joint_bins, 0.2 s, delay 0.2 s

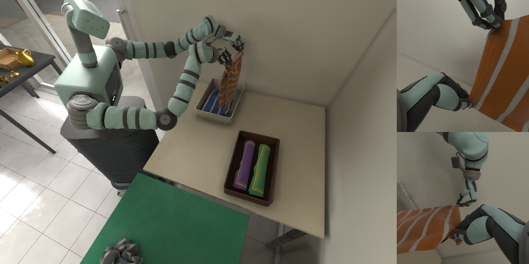R joints 86 20 -29 78 63 -77 10, 675 55 338, 57 6 -82, 42 84 35, 0, tips 14 33 104, 18 42 105, 3 39 105. L joints 74 38 -14 75 63 -69 6, 754 194 326, 57 0 -82, -69 54 -48, 0, tips 13 -31 106, 17 -43 106, 5 -43 107. Torso joints 177. Base. Camera 553 -724 838, -4 61 -79, 100 -2 -7

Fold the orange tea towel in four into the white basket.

129 128 129 113 128 145 106 0 128 128 128 128 128 128 128 128 128 136 121 125 106 121 147 115 0 128 128 128 128 128 128 128 128 128 128 128 128 128
